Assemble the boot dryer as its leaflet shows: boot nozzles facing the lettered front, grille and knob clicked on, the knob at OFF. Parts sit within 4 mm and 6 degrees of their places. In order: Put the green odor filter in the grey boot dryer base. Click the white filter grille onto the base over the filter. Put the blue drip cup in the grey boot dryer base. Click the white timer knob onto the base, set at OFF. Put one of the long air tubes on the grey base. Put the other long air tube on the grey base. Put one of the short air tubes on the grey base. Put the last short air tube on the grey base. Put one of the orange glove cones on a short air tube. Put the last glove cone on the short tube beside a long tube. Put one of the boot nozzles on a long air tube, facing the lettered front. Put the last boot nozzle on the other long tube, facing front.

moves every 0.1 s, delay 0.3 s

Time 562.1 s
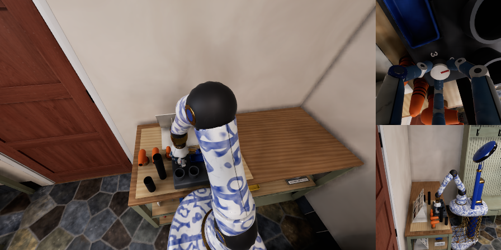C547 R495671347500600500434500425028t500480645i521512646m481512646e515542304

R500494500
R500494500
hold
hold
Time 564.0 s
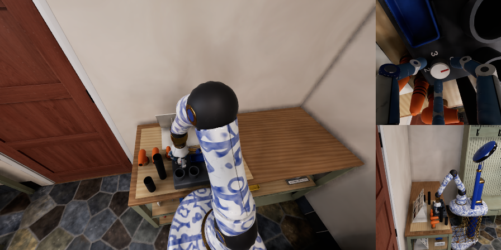C547 R495668346500600500434500425051t500467646i529517646m471516646e517540301

R488452494499510500500
R483453492499512500500
R478456490499513500500
R474460487499513500500
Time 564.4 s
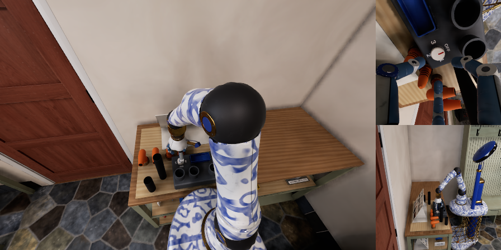C547 R492648345499600501427500432053t500466646i530517646m470517646e523534288

R467470483500512500500
R463482480500511500500
R467492481499506500500
R475499485
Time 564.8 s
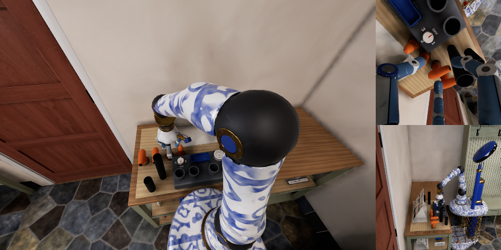C547 R480631339500600501415500447053t500466646i530517646m470517646e526532280

R487501492
hold
R500500499
hold
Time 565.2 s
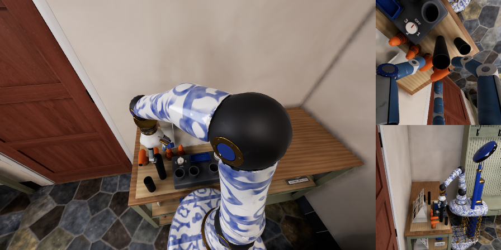C547 R469629332500600500412501452053t500466646i530517646m470517646e523533280

R500501499i501501500
R501510498
R501519497
R501523498
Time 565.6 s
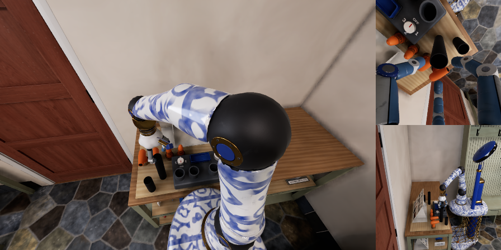C547 R469629332500600500412500452053t500466646i530517646m470517646e523533280

R501523499
R500519500
R500514500
R500507500
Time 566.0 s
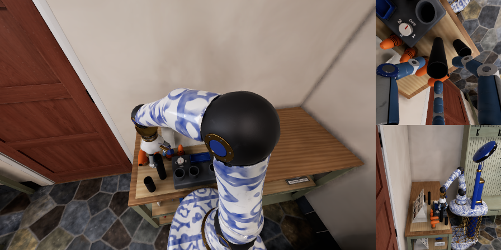C547 R470639331500600500412500452054t500466646i530518646m470517646e520534283

R501502500
hold
hold
Rt500502500i498499500m502499500
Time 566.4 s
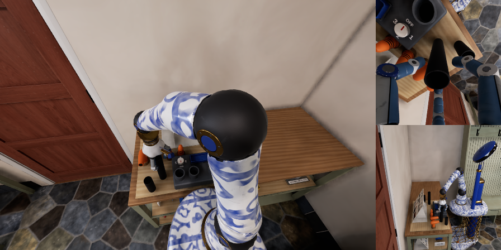C547 R470643331500600500412500452054t500466646i530518646m470517646e519534284

Rt500508500i493496500m507496500
Rt500511500i490494500m510494500
Rt500511500i490494500m510494500
Rt500511500i490494500m510494500
Rt500503499i496498499m505497498
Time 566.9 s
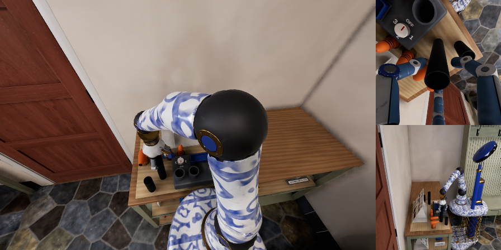C547 R470643331500600500412500452046t500470646i527516646m473515647e519534284

R500500500499500500500t500510495i487492493m514492492
Rt500516491i478487487m523487486
Rt500519491i476487486m524486486
Rt500518491m523487487
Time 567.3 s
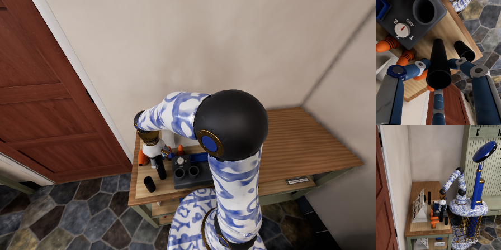C547 R470643331500600500412500452036t500475648i523513648m477513648e519534284

Ri477488487
hold
hold
R500485500
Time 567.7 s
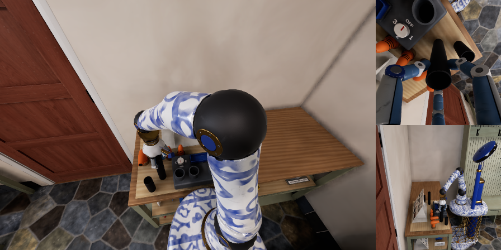C547 R470643331500600499412500452033t500476646i522513646m478512646e519534285

R502470500
R506460501500502500500
R511456503500504500500
R519456504500504500500
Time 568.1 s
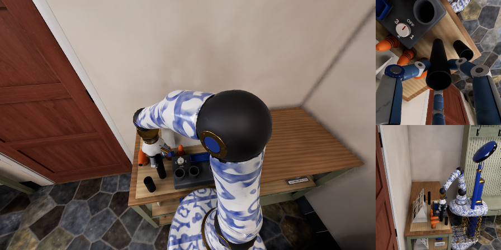C547 R470638331500600499412500452033t500476646i522513646m478512646e520534284

R527461502500504500500
R535468499499505500500
R541477497499505499500
R545486494500504499500
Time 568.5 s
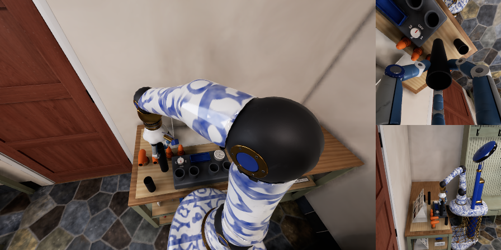C547 R478618332499600500410499457033t500476646i522513646m478512646e531531274

R547494491500504499500e527501476
R547502489499504499500
R545507491499504499500
R536509494
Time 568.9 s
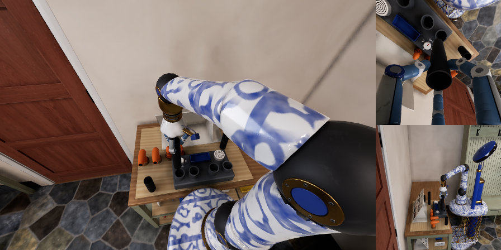C547 R497611330499600500407499464033t500476646i522513646m478512646e542531263

R526508496500501499500
R514505498
hold
hold
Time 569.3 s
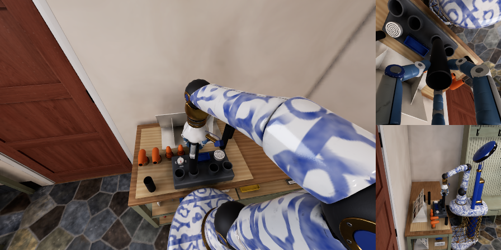C547 R512614327499600500406499467033t500476646i522513646m478512646e548532257

Rt500517492m524488487
hold
R498501502
R495503504
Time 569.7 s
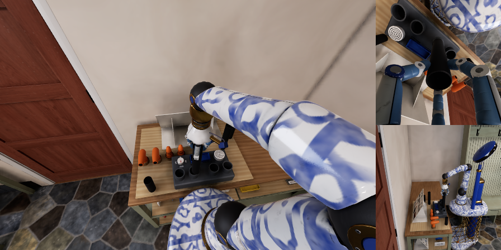C547 R514615326499600500405499467033t500476646i522513646m478512646e549532255

R495503504
R497503502
R499505501
R500506500
R500508500
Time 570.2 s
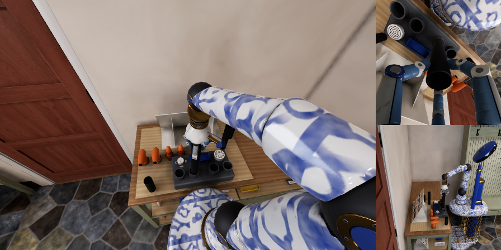C547 R513616328499600500405499467033t500476646i522513646m478512646e547532257

R500510500
R500515500
R501519501499500500500
R501518501
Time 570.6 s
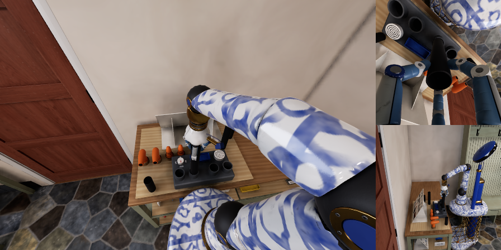C547 R512619328499600500405499467033t500476646i522513646m478512646e546532258

R500514501
R500507500
hold
hold
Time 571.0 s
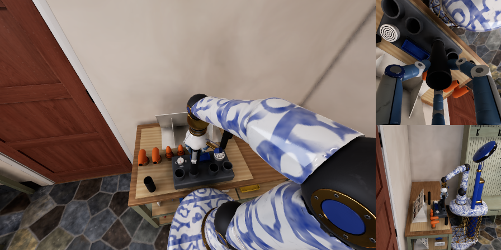C547 R512626328499600498405499467033t500476646i522513646m478512646e544531261

Rt500509497i488493495m513494495
R500499500t500499500i499500500m501500500
Ri501500500m499500500
Rt500499500i501501500m499500500
Rt500499500i501501500m499501500
Rt500498500i502501500m498501500
Rt500493500i505503500m494503500
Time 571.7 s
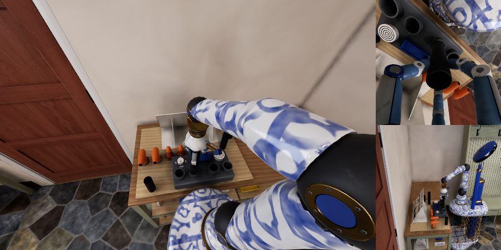C547 R512628328499600499405499467037t500474646i524513647m477513647e544531262

hold
Rm496502500
Rm499501500
R500497500t500498500i501501500m499501500
R500486500
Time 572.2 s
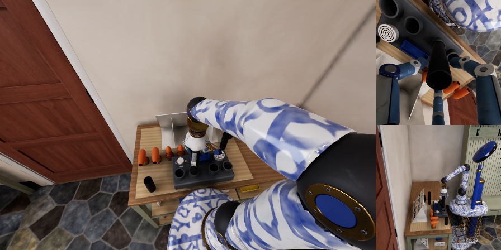C547 R512628328499600499405499467050t500467646i528516647m471516647e544531262

R501474500500501500500
R503470501500505500500
R505472504500509500500
R512478511500513500500
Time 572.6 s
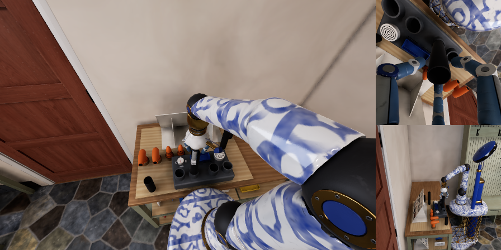C547 R512622328499600499405499468053t500466646i529517647m470517647e545531259

R519484516499517500500
R522490519499519500500
R523495520500519500500
R524498521500518499500
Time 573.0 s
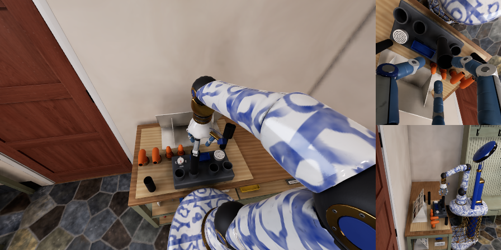C547 R518612333499600499401499487053t500466646i529517647m470517647e546531258

R524500522501518499500
R523503522501518499500
R523505521500518499500
R522507522500518499500
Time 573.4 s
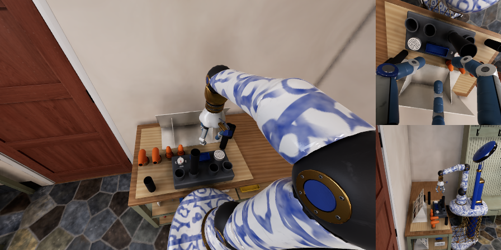C547 R527610341499600499401499512053t500466646i529517647m470517647e543531262

R521509522501518500500
R520511522501518500500
R519512522501518499500
R518513523501518499500
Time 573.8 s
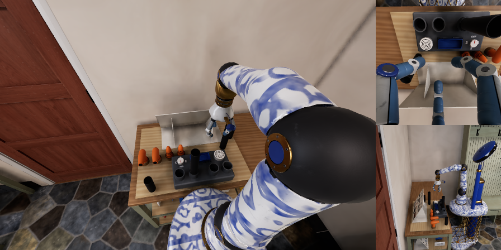C547 R537613351499600499408500539053t500466646i529517647m470517647e539531271

R518514522501518499500
R518514522501518499500
R516514522500518500500
R517513523500518500500
